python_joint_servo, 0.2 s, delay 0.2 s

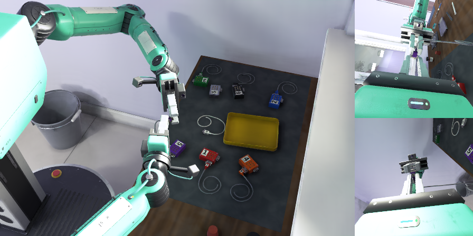R joints 66 33 -76 98 -23 38 5, 543 76 199, -18 98 0, -2 0 -100, 10. L joints 43 57 -54 120 126 -13 -149, 563 102 199, 42 -91 0, 0 0 -100, 21. Torso joints 527. Camera 797 -540 941, -22 64 -74, 96 28 -4
right.servo_j([1.154, 0.568, -1.334, 1.710, -0.407, 0.662, 0.092])
right.gripper.move(0.010)
left.servo_j([0.751, 0.990, -0.937, 2.089, 2.205, -0.231, -2.602])
left.gripper.move(0.021)
torso.move(0.527)

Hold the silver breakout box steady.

right.gripper.move(0.000)
left.servo_j([0.738, 0.994, -0.922, 2.091, 2.212, -0.238, -2.609])
left.gripper.move(0.036)
